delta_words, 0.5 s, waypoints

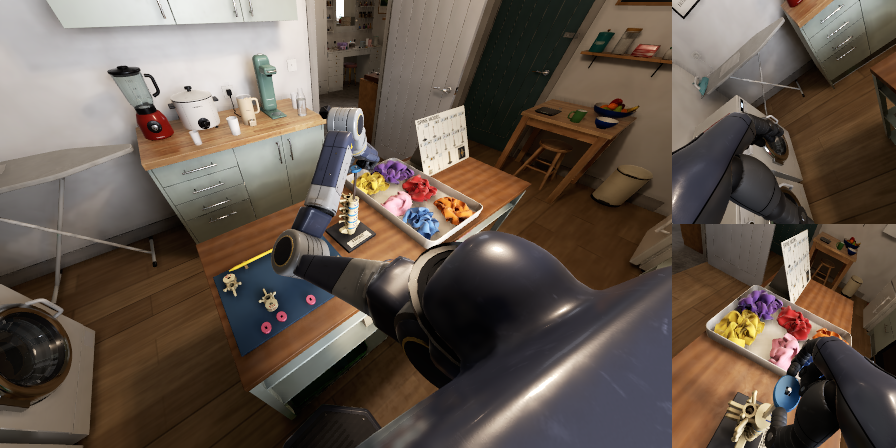R 61 385 634, -19 96 22, 77 0 64, 24, tips 16 20 106, 16 73 107, 6 45 62, -10 43 56, -22 41 51. L -564 263 48, 0 100 0, 64 0 -76, 96, tips 15 12 123, 21 -106 124, 4 -106 125, -13 -107 122, -28 -104 102. Base. Head -40 45. Camera 1537, 0 70 71, 100 0 0

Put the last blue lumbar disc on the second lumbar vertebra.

R down 69 close 15t500508498i501493497m500500500r500500500l501499501 L right 0 tipaway 0 B500500500 E500500
